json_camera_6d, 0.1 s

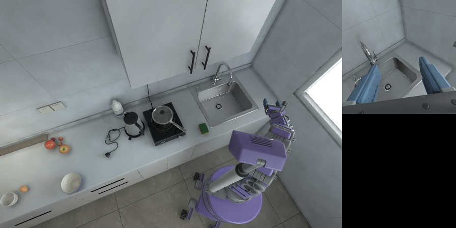R 659 -79 1228, 19 -62 76, 98 19 -9, 70. Base. Camera 2343, 1 -47 -88
{"arm": {"position": [0.659, -0.079, 1.228], "rotation": [0.086, -0.759, -0.645, 0.978, 0.187, -0.091], "gripper": 0.070}, "base": [0.000, 0.000, 0.000]}

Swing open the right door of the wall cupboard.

{"arm": {"position": [0.610, -0.106, 1.224], "rotation": [0.054, -0.759, -0.649, 0.993, 0.112, -0.048], "gripper": 0.067}, "base": [0.000, 0.000, 0.000]}
